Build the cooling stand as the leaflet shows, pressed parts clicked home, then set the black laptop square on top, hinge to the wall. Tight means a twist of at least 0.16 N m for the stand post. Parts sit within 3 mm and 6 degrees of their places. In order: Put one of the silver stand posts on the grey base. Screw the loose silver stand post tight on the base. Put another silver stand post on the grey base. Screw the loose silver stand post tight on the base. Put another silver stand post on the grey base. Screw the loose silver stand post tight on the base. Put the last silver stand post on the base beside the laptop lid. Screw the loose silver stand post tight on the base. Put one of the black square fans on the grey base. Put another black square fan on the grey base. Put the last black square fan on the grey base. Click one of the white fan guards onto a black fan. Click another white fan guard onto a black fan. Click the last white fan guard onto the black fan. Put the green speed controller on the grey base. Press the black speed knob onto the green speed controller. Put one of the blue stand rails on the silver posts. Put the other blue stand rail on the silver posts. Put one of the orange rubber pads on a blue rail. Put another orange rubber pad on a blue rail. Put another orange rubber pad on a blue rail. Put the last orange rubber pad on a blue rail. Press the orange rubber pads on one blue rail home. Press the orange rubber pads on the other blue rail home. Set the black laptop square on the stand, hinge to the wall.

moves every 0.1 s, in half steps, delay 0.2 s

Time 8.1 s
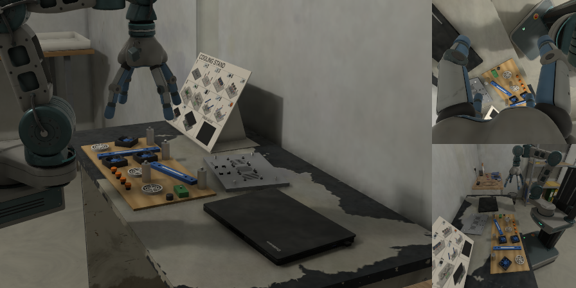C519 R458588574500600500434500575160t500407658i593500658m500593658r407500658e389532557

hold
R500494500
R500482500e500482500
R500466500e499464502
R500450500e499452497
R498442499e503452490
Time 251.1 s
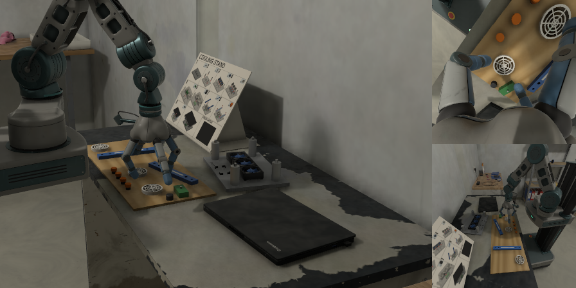C519 R455650619499600500590501544074t500453657i624500638m500546658r376500638e419523627

R500528500
R500512500
hold
R500500500
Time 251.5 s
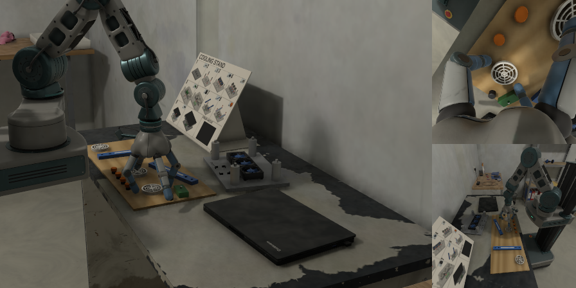C519 R455657619500600499590501544074t500453657i624500638m500546658r376500638e424527626

hold
hold
Rt500512500m500488500
hold
hold
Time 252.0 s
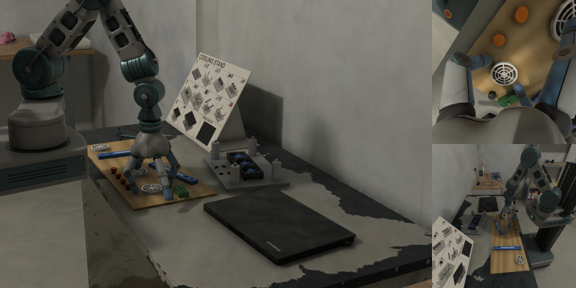C519 R455657619500600499590500544069t500456657i624500638m500544658r376500638e424527626

hold
Rt500504500m500495499
Rt500505499m500492498
Rt500506499m500490497
Rt500507498m500488496
Rt500508498m500487496
Rt500508497m500485495
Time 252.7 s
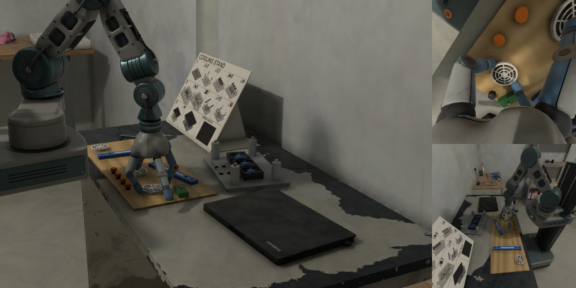C519 R455657619500600499590500544053t500464658i624500638m500537658r376500638e424527626

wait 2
R500478500
R505454504
R531438522500502500500
R562440543500506500500
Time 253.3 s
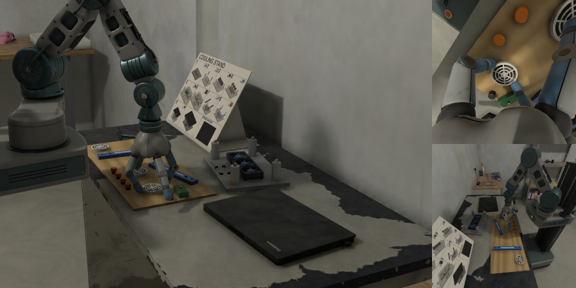C519 R456654619500600499590500544052t500465658i624500638m500536658r376500638e421524627

R591460563500508500500e519508533
R605484572502510501500
R613498572502510501500
R620502564500510500500
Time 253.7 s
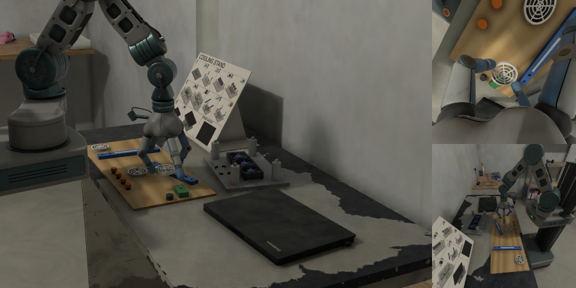C519 R469644629500600499592500540052t500465658i624500638m500536658r376500638e424525633

R625502549500510500500
R627502535501510498500
R627502522501510498500
R623502515503510499500e580556501
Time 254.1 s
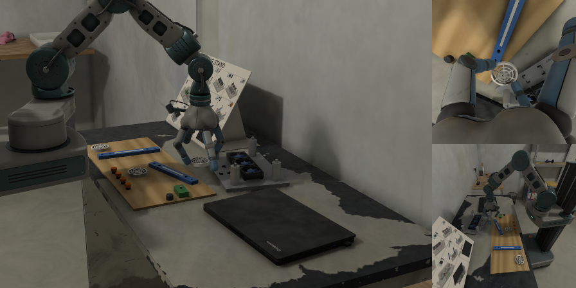C519 R494644641499600499594501533052t500465658i624500638m500536658r376500638e442534638

R608500510503508499500
R587500505501506498500
R558500502
R535500503501502496500
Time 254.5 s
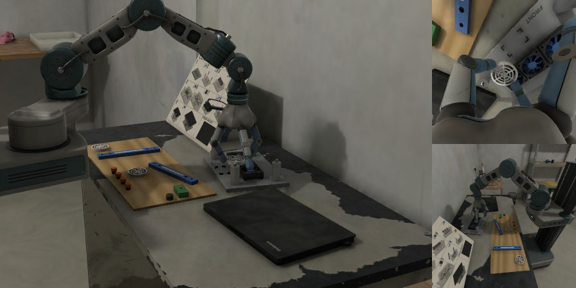C519 R518644644498600499596502526052t500465658i624500638m500536658r376500638e458544639

R516500501
hold
hold
hold
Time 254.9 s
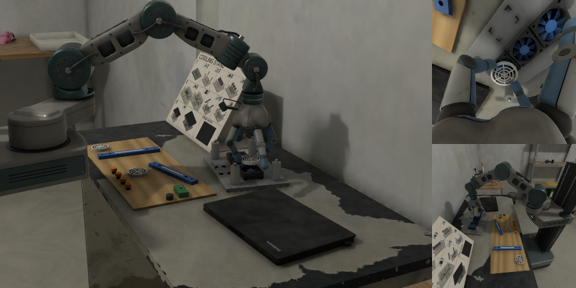C519 R525644645500600499597500525052t500465658i624500638m500536658r376500638e461546638

hold
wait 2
R500502500
R499506502
R499510502
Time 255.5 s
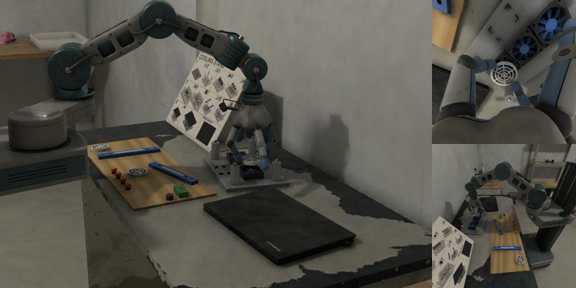C519 R525644644500600500597500525052t500465658i624500638m500536658r376500638e461546638

R500512500
R500512500
R500512500
R500512500
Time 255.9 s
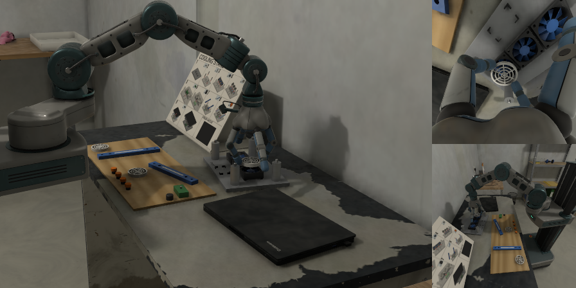C519 R525646645500600500597500525052t500465658i624500638m500536658r376500638e462547638

R500512500
R500512500
R500510500
R500510500
